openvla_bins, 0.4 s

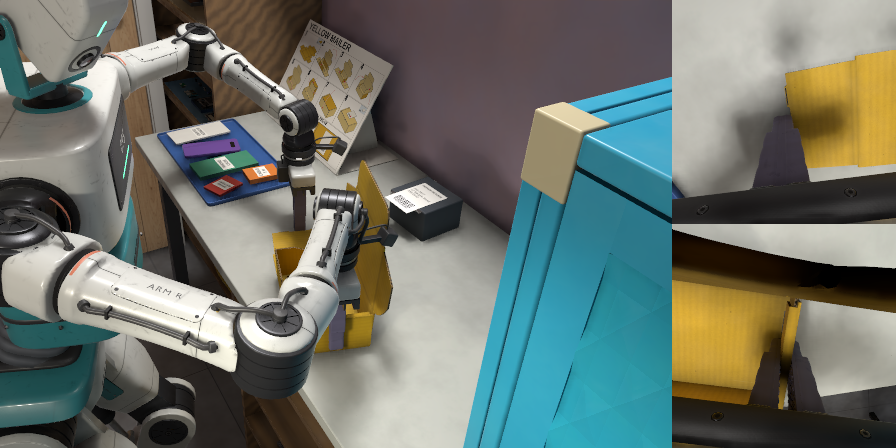R -2 195 1053, -2 83 56, 20 55 -81, 9. L -80 1 1359, -3 81 59, 20 58 -79, 0. Base. Camera 780, 2 -83 -56

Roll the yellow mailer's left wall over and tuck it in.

128 128 128 128 128 128 0 128 123 124 128 128 128 0 128 128 128
